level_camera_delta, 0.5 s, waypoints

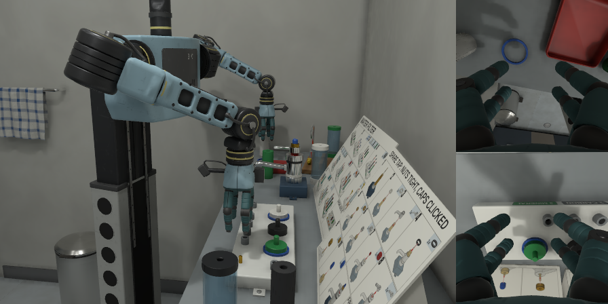R 26 363 825, 0 100 0, 15 0 99, 50, tips 18 -33 131, 19 33 131, -19 33 131, -19 -33 131. L 160 342 1647, 0 100 -1, 8 -1 -100, 54, tips 18 35 131, 19 -35 131, -19 -36 131, -19 35 131. Base. Camera 464, 0 24 97, 100 0 0

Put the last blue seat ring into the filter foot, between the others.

R500500500500500500501t500500500i500501500m500500500r500500500 L496555538501498500501i500499500m500500500r500500500
